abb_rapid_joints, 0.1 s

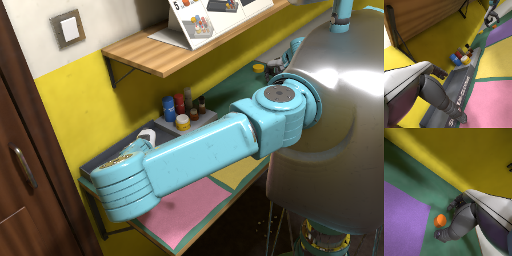R joints 16 72 -36 111 24 -52 70, 452 -429 37, 6 -2 -100, 94 -33 7, 41, tips 15 8 124, 15 84 125, 6 44 74. L joints 98 75 -125 117 15 -3 61, 459 244 117, 27 -26 -93, -68 63 -37, 96, tips 15 12 123, 21 -106 124, 4 -106 125. Torso joints 336. Base. Camera -217 738 813, 57 -57 -60, -75 -66 -9
T_ROB_R: MoveAbsJ [15.6,72.5,-35.7,111.1,24.0,-52.5,69.8], vmax, fine, tool0;
T_ROB_R: g_MoveTo 40.5;
T_ROB_R: Set_thumb [15.5,8.4,124.4];
T_ROB_R: Set_index [15.2,84.2,125.3];
T_ROB_R: Set_middle [6.0,43.6,74.1];
T_ROB_L: MoveAbsJ [98.0,74.5,-125.1,116.9,15.2,-3.3,60.7], vmax, fine, tool0;
T_ROB_L: g_MoveTo 96.0;
T_ROB_L: Set_thumb [15.2,12.0,123.1];
T_ROB_L: Set_index [21.2,-105.6,124.2];
T_ROB_L: Set_middle [4.1,-106.2,125.3];
Set_torso [336.1];
Set_base [0.0,0.0,0.0];

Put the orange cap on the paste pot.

T_ROB_R: MoveAbsJ [15.1,71.3,-36.1,109.9,22.7,-51.7,69.9], vmax, fine, tool0;
T_ROB_R: g_MoveTo 34.6;
T_ROB_R: Set_thumb [15.4,12.4,124.4];
T_ROB_R: Set_index [15.2,79.1,125.3];
T_ROB_R: Set_middle [6.0,43.2,73.2];
Set_base [-0.1,0.1,0.0];
